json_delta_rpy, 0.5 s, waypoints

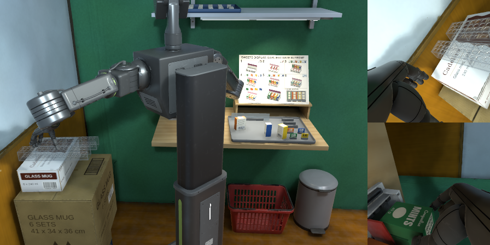R 558 -416 109, 52 -42 -74, 63 78 0, 26, tips 13 12 104, 12 64 105, 5 37 52, -9 36 47, -18 35 43. L 342 429 181, 0 0 -100, -90 -43 0, 81, tips 13 10 103, 18 -89 104, 3 -90 105, -11 -90 102, -24 -88 86. Base. Camera -922 800 802, 69 -60 -40, -66 -75 0

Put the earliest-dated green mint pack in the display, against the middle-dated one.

{"right": {"position": {"x": 1.9, "y": -2.0, "z": -30.6}, "rotation": {"roll": 0.0, "pitch": 0.1, "yaw": 0.0}, "grip": 0.13, "thumb": {"thumb_x": -0.1, "thumb_y": 13.2, "thumb_z": -1.1}, "index": {"index_x": 2.2, "index_y": -11.9, "index_z": -2.0}, "middle": {"middle_x": 0.0, "middle_y": 0.0, "middle_z": -0.1}, "ring": {"ring_x": -0.2, "ring_y": 0.3, "ring_z": -0.1}, "little": {"little_x": 0.3, "little_y": 0.0, "little_z": 0.0}}, "left": {"position": {"x": -0.2, "y": 0.2, "z": -0.1}}, "base": {"forward": 0.1, "left": 0.0, "turn_left": 0.0}}
